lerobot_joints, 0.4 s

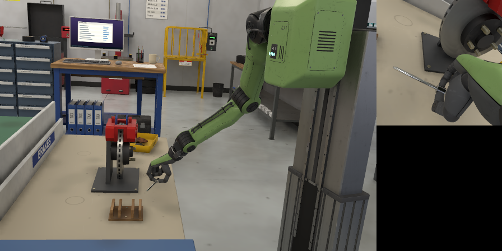R joints -19 34 70 -25 64, 307 -484 42, 5 3 -100, 72 -69 1, 2, tips 17 34 105, 18 58 108, 7 45 63, -10 42 56. Torso joints 891. Base. Camera 746 923 679, -36 -90 -25, -93 35 6
{"j1.pos": -19.3, "j2.pos": 33.7, "j3.pos": 69.7, "j4.pos": -24.6, "j5.pos": 63.7, "grip.pos": 2, "thumb_x.pos": 17.4, "thumb_y.pos": 34.5, "thumb_z.pos": 105.4, "index_x.pos": 18.5, "index_y.pos": 57.9, "index_z.pos": 107.7, "middle_x.pos": 6.6, "middle_y.pos": 44.6, "middle_z.pos": 63.3, "ring_x.pos": -9.8, "ring_y.pos": 42.1, "ring_z.pos": 56.2, "t1.pos": 890.9, "forward.pos": 0.0, "left.pos": 0.0, "turn_left.pos": 0.0}

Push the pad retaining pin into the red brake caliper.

{"j1.pos": -19.4, "j2.pos": 33.8, "j3.pos": 69.7, "j4.pos": -24.4, "j5.pos": 63.9, "grip.pos": 0, "thumb_x.pos": 20.4, "thumb_y.pos": 55.3, "thumb_z.pos": 92.3, "index_x.pos": 23.4, "index_y.pos": 35.7, "index_z.pos": 92.2, "middle_x.pos": 6.6, "middle_y.pos": 45.4, "middle_z.pos": 62.4, "ring_x.pos": -9.8, "ring_y.pos": 42.6, "ring_z.pos": 55.7, "t1.pos": 890.9, "forward.pos": 0.0, "left.pos": 0.0, "turn_left.pos": -4.4}
